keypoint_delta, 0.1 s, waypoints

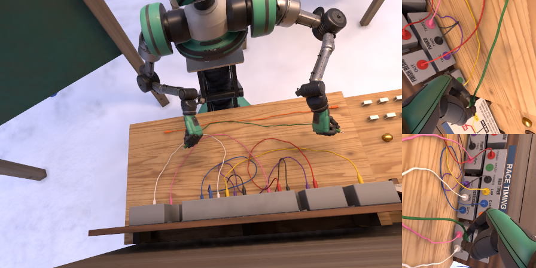R -218 875 294, -56 62 -55, 70 -1 -71, 2, tips 16 34 124, 16 57 126, 7 45 63, -10 43 56, -22 42 51. L 392 876 320, 84 51 -16, 44 -49 75, 1, tips 15 -35 124, 16 -59 125, 7 -45 63, -10 -43 56, -22 -42 51. Base. Camera 1021, -17 92 36, 98 18 0

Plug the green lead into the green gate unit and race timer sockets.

R541493499526502475523502486t502515495i502485494m500500501r500500499l501500501 L508499482500493476501491486t502484495i503514495m500500501r500500500l501501500 B500500500
